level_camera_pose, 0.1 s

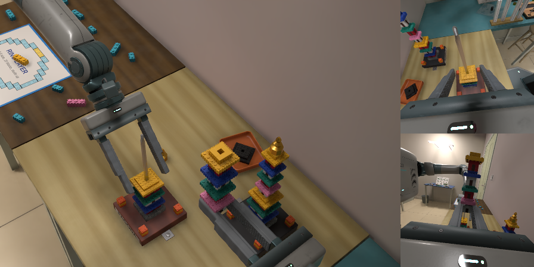R 36 602 388, -61 0 79, 79 0 61, 22. L -93 786 561, 43 71 -56, -80 0 -61, 74. Camera 1674, 2 75 66, 100 -2 0
R509650347439500579579500561022 L477696390543571444420500439074

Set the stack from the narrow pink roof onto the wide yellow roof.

R509650347439500579579500561013 L476696391
